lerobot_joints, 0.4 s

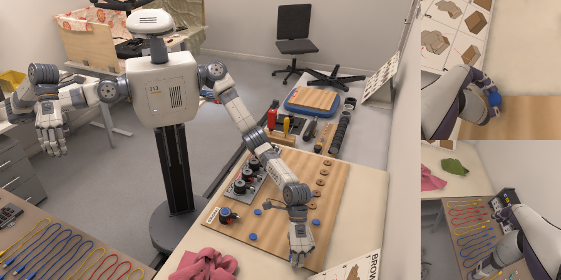R joints 26 86 18 130 91 -98 39, 379 -364 416, 0 0 -100, 100 0 0, 96, tips 15 -12 123, 21 106 124, 4 106 125, -13 107 122, -28 104 102. L joints 48 18 -15 46 34 -57 -19, 743 305 25, 0 0 -100, -97 23 0, 23, tips 15 -28 124, 24 -66 126, 7 -66 125, -10 -40 63, -21 -39 57. Torso joints 730. Base. Camera 1268 -71 959, -80 17 -58, 25 97 -5
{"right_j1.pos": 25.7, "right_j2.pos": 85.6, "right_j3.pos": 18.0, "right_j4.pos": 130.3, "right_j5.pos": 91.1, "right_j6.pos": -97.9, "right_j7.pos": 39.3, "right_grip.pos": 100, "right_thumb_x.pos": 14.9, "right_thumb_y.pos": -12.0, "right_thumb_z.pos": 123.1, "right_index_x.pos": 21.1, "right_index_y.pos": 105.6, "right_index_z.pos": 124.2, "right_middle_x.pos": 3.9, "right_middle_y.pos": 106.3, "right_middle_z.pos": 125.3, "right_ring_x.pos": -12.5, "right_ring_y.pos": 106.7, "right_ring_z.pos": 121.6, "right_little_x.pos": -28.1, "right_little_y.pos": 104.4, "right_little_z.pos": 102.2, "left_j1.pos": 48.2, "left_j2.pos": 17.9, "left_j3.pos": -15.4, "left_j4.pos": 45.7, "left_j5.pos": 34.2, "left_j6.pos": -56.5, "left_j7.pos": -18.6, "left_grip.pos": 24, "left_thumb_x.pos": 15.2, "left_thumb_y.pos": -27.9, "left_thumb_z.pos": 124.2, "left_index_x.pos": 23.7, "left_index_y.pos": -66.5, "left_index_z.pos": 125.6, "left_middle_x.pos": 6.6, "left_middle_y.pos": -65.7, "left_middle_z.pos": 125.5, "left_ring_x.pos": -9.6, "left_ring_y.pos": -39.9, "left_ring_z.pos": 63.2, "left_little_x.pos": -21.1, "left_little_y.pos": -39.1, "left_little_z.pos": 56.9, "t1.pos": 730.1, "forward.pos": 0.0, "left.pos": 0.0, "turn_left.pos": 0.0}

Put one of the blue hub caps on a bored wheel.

{"right_j1.pos": 25.7, "right_j2.pos": 85.5, "right_j3.pos": 18.1, "right_j4.pos": 130.3, "right_j5.pos": 91.0, "right_j6.pos": -98.1, "right_j7.pos": 39.3, "right_grip.pos": 100, "right_thumb_x.pos": 14.9, "right_thumb_y.pos": -12.0, "right_thumb_z.pos": 123.1, "right_index_x.pos": 21.1, "right_index_y.pos": 105.6, "right_index_z.pos": 124.3, "right_middle_x.pos": 3.9, "right_middle_y.pos": 106.3, "right_middle_z.pos": 125.3, "right_ring_x.pos": -12.6, "right_ring_y.pos": 106.7, "right_ring_z.pos": 121.6, "right_little_x.pos": -28.1, "right_little_y.pos": 104.3, "right_little_z.pos": 102.2, "left_j1.pos": 48.5, "left_j2.pos": 20.1, "left_j3.pos": -15.2, "left_j4.pos": 54.3, "left_j5.pos": 35.3, "left_j6.pos": -64.7, "left_j7.pos": -17.6, "left_grip.pos": 9, "left_thumb_x.pos": 15.9, "left_thumb_y.pos": -39.4, "left_thumb_z.pos": 121.7, "left_index_x.pos": 22.9, "left_index_y.pos": -61.6, "left_index_z.pos": 124.5, "left_middle_x.pos": 6.1, "left_middle_y.pos": -59.4, "left_middle_z.pos": 123.1, "left_ring_x.pos": -9.6, "left_ring_y.pos": -40.0, "left_ring_z.pos": 58.6, "left_little_x.pos": -20.8, "left_little_y.pos": -39.7, "left_little_z.pos": 53.7, "t1.pos": 730.1, "forward.pos": 0.1, "left.pos": 0.0, "turn_left.pos": 0.0}
